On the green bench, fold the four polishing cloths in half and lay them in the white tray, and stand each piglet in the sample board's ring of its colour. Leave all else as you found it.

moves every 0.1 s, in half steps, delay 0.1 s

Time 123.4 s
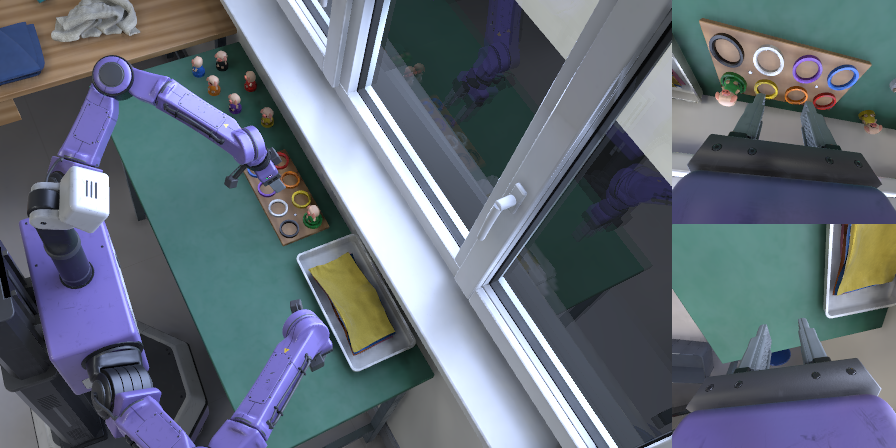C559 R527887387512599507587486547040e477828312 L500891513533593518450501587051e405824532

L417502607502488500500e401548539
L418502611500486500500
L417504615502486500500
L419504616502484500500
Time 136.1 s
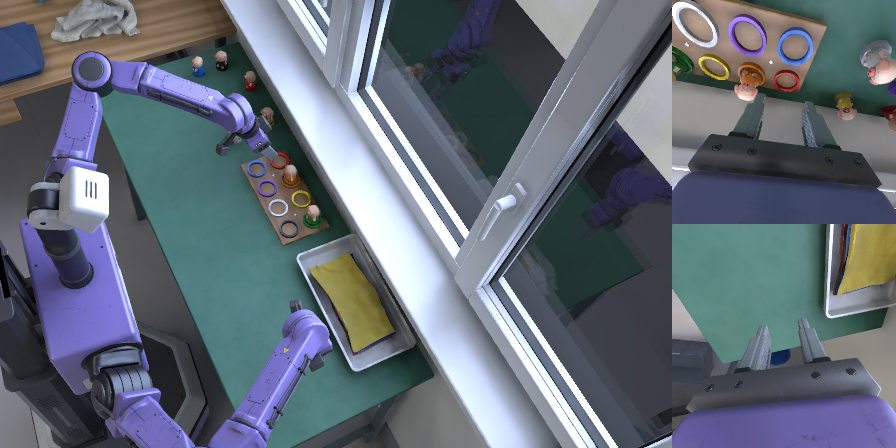C559 R527887387512599507587486547040e477828312 L495891539540590520453501588051e390832539

L436502614504510493500e413574519
L441502621504510491500
L444502622504510491500
L451502620506510493503
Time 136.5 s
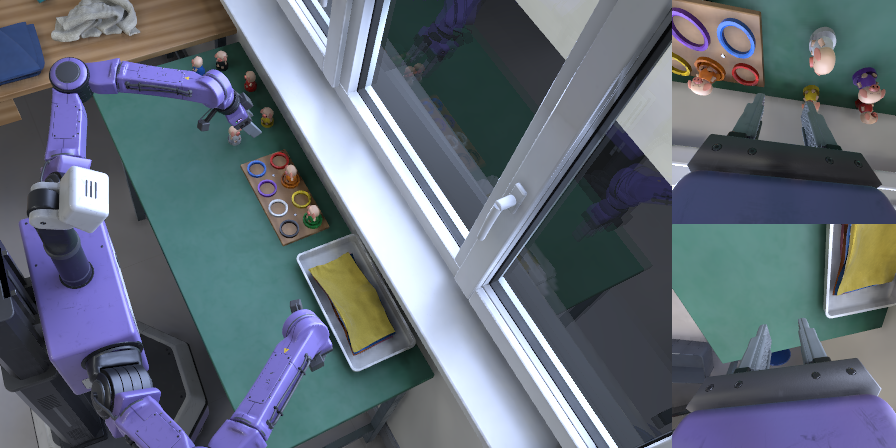C559 R527887387512599507587486547040e477828312 L483891558545587519458501591052e375844543

L457502615506510493500
L466504603503510495500
L475504593
L483508584502506499500
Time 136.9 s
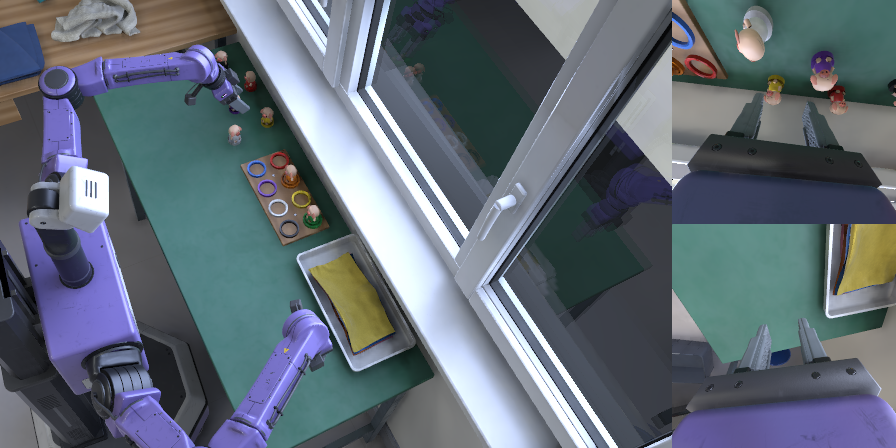C559 R527887387512599507587486547040e477828312 L475892578550584518464501593055e368852543

L488510580502504499500
L491514576502504499500
L494518575500504498500
L498520572500504498500
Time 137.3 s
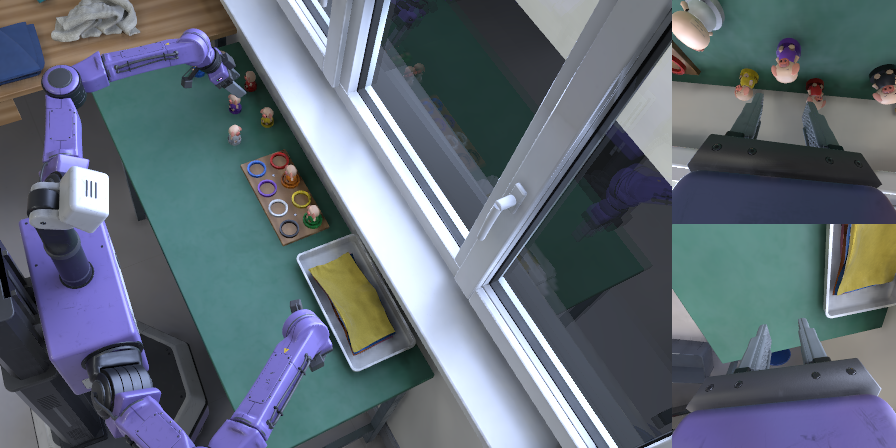C559 R527887387512599507587486547040e477828312 L472894592552584517468501595055e370850543

L504522567
L508520558502502499500
L511518546
L510516533
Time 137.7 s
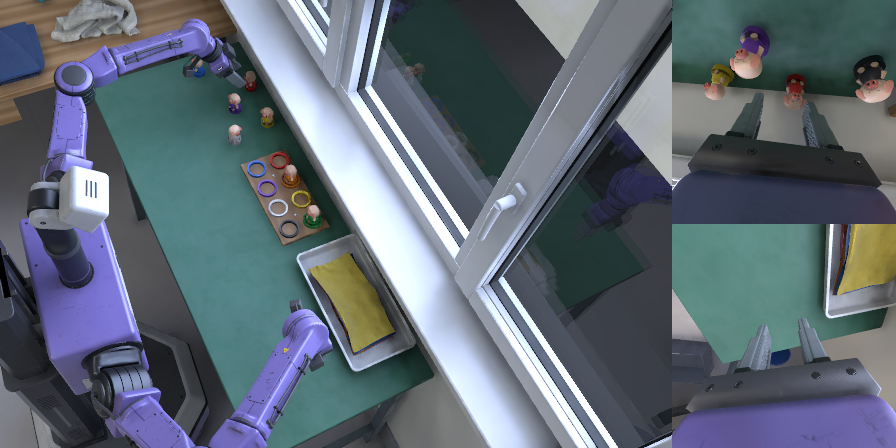C559 R527887387512599507587486547040e477828312 L473897604553583516470501595055e378847543

L509512523
L507506514
hold
hold
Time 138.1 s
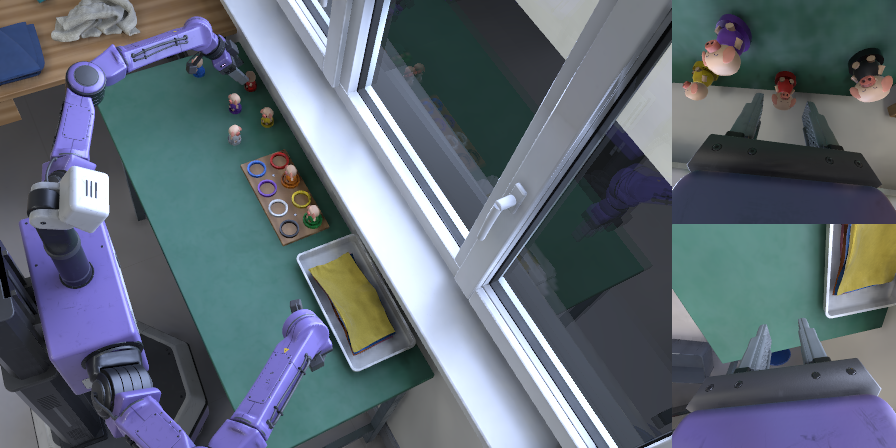C559 R527887387512599507587486547040e477828312 L474900609553583516470500595055e383847544

hold
L504508501
L508516502
L516526504
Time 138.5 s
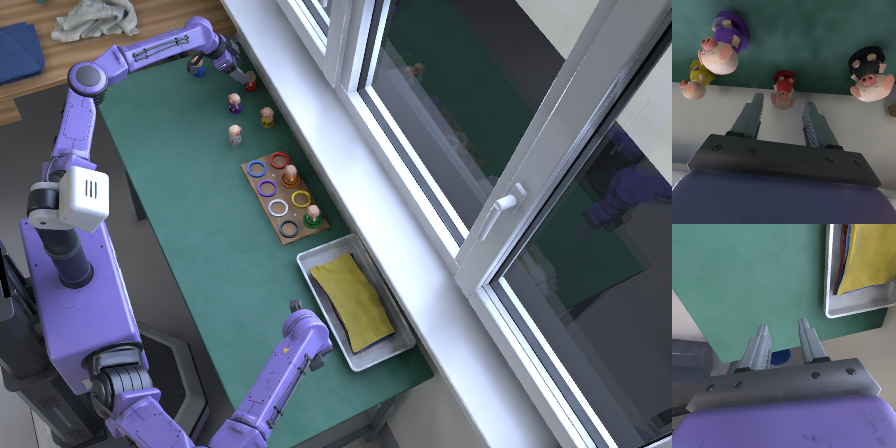C559 R527887387512599507587486547040e477828312 L475900610553583516470500595055e384847544

L521530505
L523532506
L521528505
L516522504
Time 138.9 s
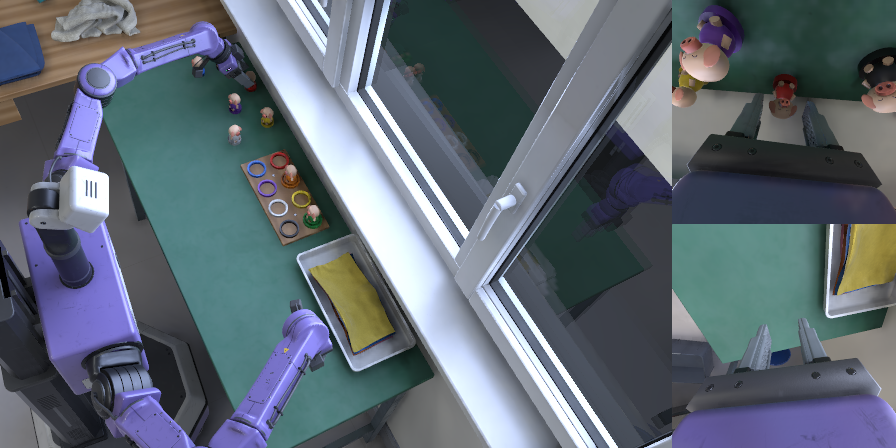C559 R527887387512599507587486547040e477828312 L478906610553583516470500595055e389848544

L510516502
L506508501
hold
hold
